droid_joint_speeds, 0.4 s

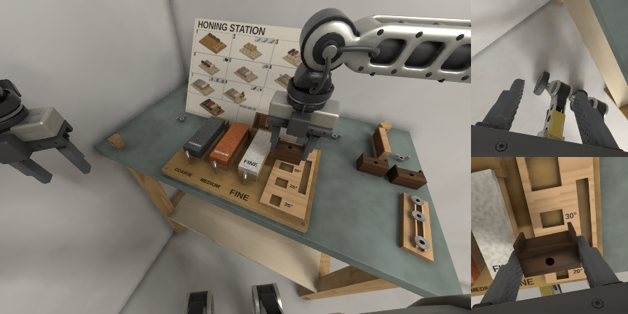R joints 101 45 -93 118 -81 91 -80, 374 -149 106, 1 -1 -100, -45 -89 0, 59. L joints 124 74 -116 123 -79 91 -119, 350 309 112, 0 0 -100, 26 -97 0, 58. Torso joints 392. Base. Head -5 48. Camera 118 -7 382, 66 -6 -75, -9 -100 0

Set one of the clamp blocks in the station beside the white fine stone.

[-0.01, -0.66, 0.00, -0.11, 0.03, -0.10, 0.61, 0.56, 0.00, 0.00, 0.00, 0.00, 0.00, -0.01, 0.00, 0.48, 0.002, 0.000, 0.000, 0.000, 0.00, 0.00]
